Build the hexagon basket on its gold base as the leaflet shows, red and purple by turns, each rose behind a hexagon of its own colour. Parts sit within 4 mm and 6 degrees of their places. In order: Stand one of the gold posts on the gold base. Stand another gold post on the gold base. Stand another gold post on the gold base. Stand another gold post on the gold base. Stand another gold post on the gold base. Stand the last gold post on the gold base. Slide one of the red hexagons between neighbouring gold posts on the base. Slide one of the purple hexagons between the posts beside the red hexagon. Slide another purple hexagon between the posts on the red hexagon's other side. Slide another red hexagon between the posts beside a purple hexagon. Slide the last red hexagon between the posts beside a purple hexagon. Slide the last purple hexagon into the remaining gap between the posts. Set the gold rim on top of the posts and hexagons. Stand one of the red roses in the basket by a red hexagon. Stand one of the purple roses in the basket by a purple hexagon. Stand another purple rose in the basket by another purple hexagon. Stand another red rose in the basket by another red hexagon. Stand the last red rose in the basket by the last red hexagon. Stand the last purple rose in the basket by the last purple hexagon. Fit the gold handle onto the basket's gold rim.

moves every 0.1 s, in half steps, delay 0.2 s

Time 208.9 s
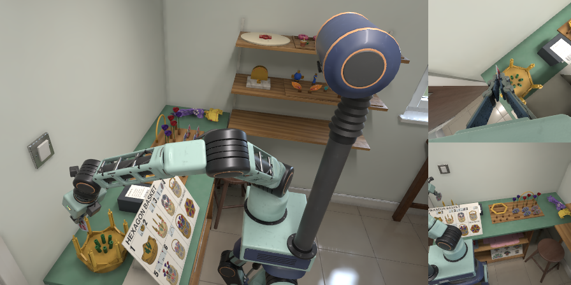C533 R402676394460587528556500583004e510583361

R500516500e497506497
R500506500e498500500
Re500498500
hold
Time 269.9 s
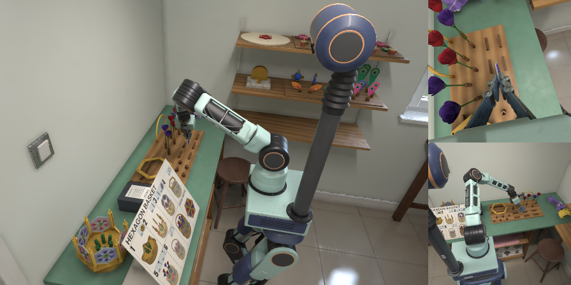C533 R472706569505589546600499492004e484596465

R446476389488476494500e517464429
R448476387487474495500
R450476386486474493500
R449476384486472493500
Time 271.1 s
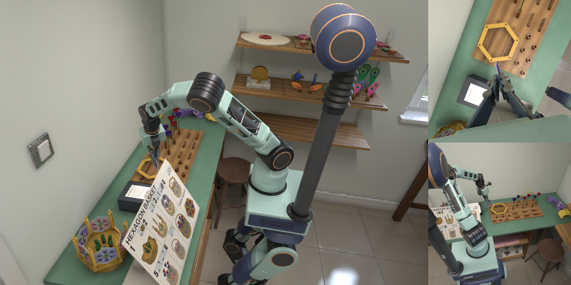C533 R441689493496598519584493553004e500576430

R462476384487474495500
R463476379487474495500
R465476381487474495500
R465476381488476494500e503506479
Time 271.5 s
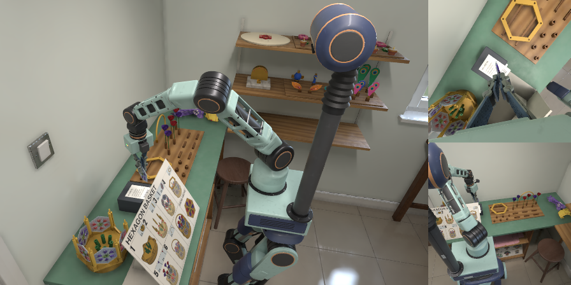C533 R433683468497600509571496570004e504574425

R467476382488480494500e502510473
R470478384491484496500
R474478395491486498500
R477482409494490499500
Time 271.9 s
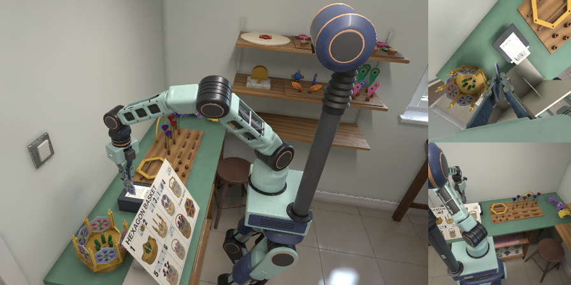C533 R426678442501600501559498580004e505576420

R481490422
R487498441
R492508465
R496516484
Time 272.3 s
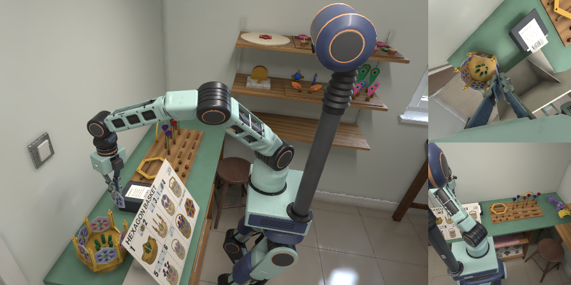C533 R422675425501600499556500583004e504578416

R497512497
hold
R500500502
hold
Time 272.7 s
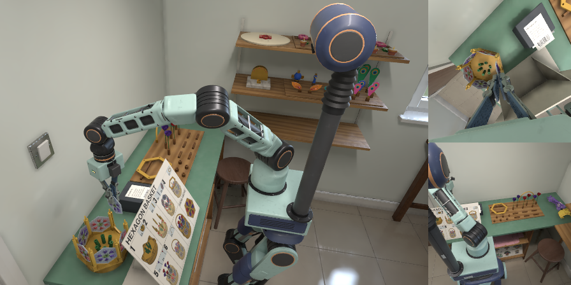C533 R422677423501600499556500583004e504579415

R500504500
R500528500
R500554500
R500554500e487522489
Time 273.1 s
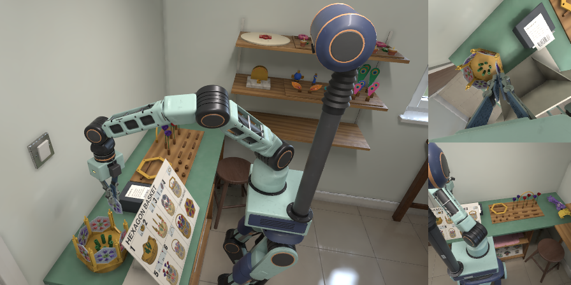C533 R422680423501600499556500583004e503580415

R502540500
R502524500
R500516500
hold
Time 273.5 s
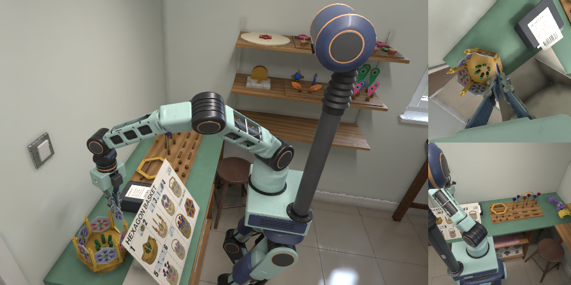C533 R422689423501600499556500583004e501584413

R500502500
hold
hold
R500530500
R500560500
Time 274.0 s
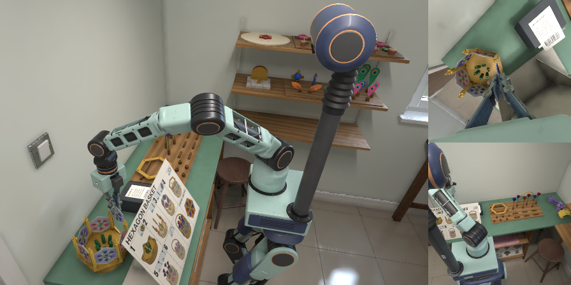C533 R422690423501600499556501583004e500584413

R500572500
R500564500
R500544502
R500522500
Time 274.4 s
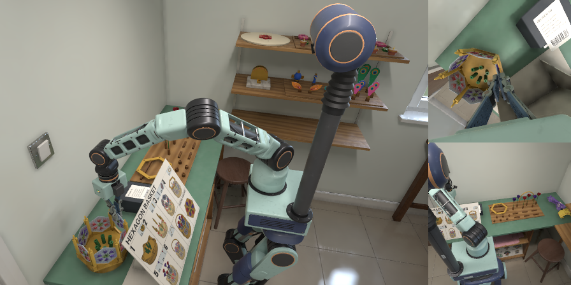C533 R422702423501600499556500583004e496590412

R500508500
R500502500
hold
hold
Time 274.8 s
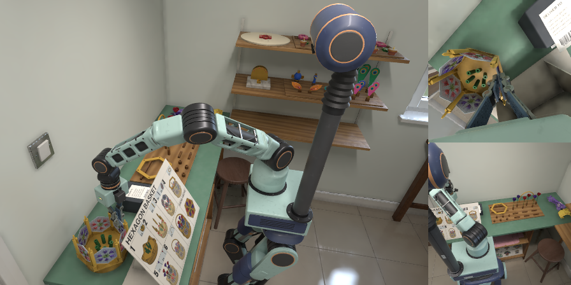C533 R422707423501600499556501583004e495591412

hold
R500500500500500500514
hold
hold
hold
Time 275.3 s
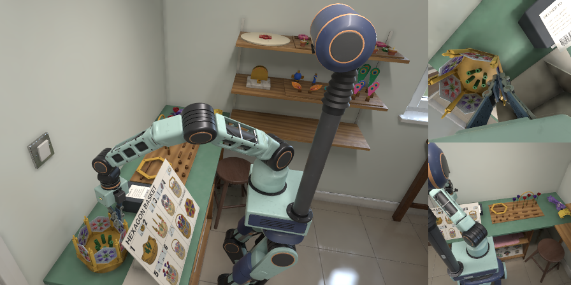C533 R422707423501600499556501583012e495591412

hold
hold
R500452500
R502410508500500500512e528460504
R514426546500506500500
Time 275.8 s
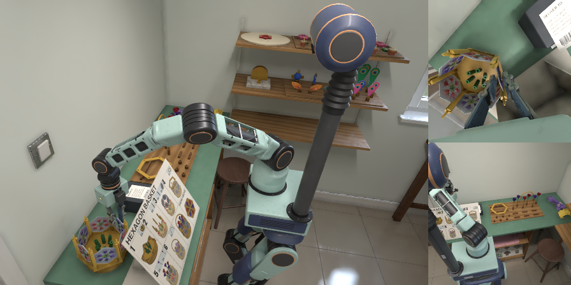C533 R422706423501600499556500583020e496589412

R526476590500514498500
R531508618500524498500
R535518621500532500500
R537524621502538500500e486498536
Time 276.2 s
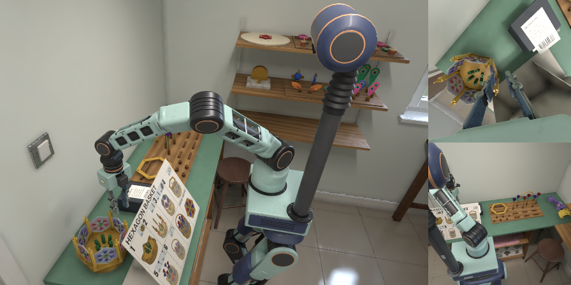C533 R425694436501600498562501579032e499582419

R536524623502542500500e481504535
R536526623500546500500e477508542
R535524621500548500500e476512546
R536524623502548498500e472516549
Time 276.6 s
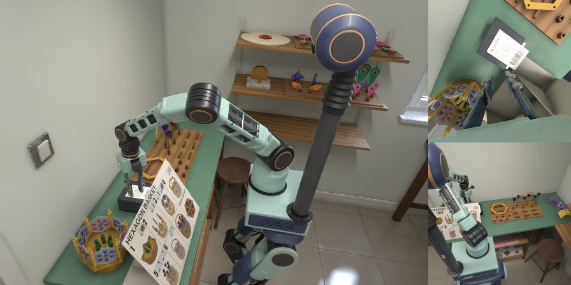C533 R433699462501600498582500557032e495582428

R536524623502548500500e471520554
R536524623500546500500e472522558
R537524621500544500500e473528561
R535524621502542500500
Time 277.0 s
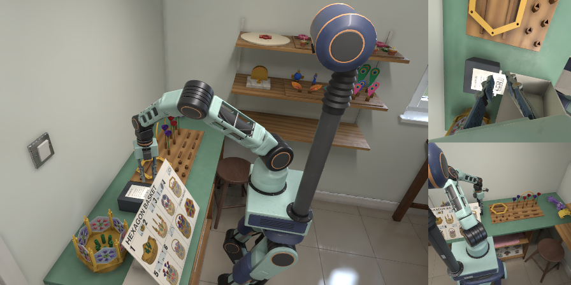C533 R441705489500600498597500524032e489586440

R535524619502538500500
R533524609502530500500
R528524596502522502500
R521530573502514502500
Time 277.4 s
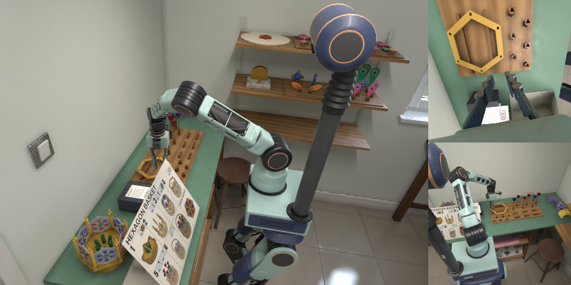C533 R448710516501600498600499494032e484593456

R516536552
R508536525e488528521
R502528510e490522508
R500516502
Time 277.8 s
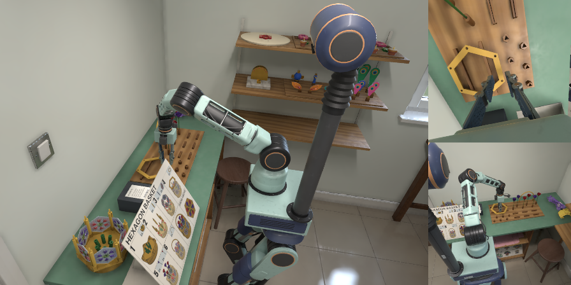C533 R452717530500600498599500485032e482600465

R500504500
R500500500500502500500
hold
R500500500500500500500
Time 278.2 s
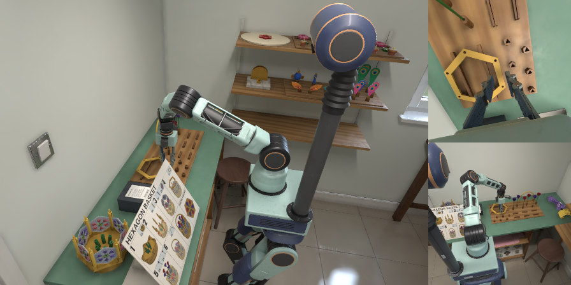C533 R452720530500600499599500485032e481601465

R500504500
R500526498
R500550500500500500497
R500544500
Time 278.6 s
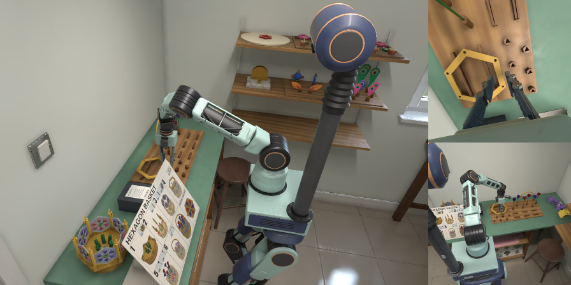C533 R452721531500600499599500485032e481602466

R498524502
hold
R500502500
hold
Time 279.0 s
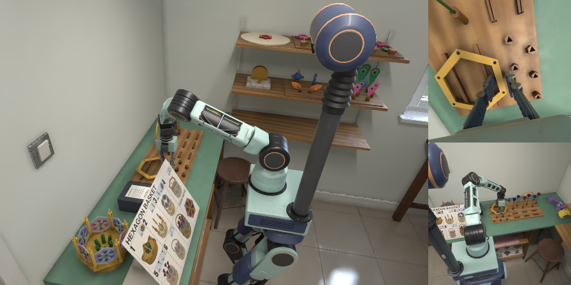C533 R452729531500600498599500484029e479606468

R500500498500500500479
hold
R500500500
hold
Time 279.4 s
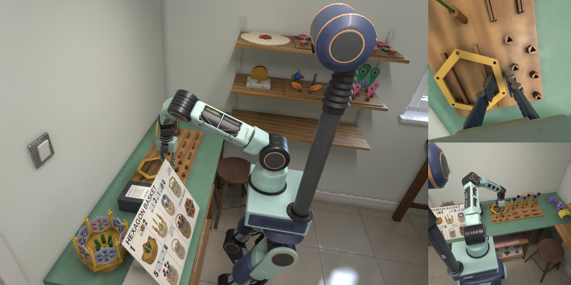C533 R452729530500600498599500484025e479606467

hold
hold
hold
hold
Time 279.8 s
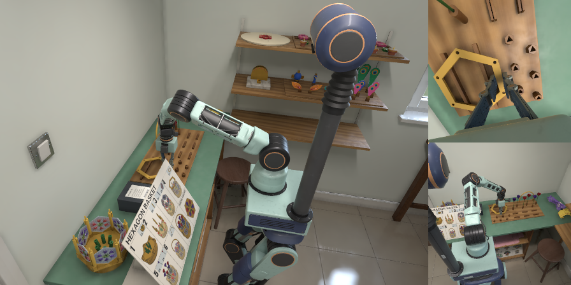C533 R452729530500600498599500484016e479606468

R500484500
R500464498
R495436485500496500500
R491416467500492500500e517448459
R484412438500484500500e523442437
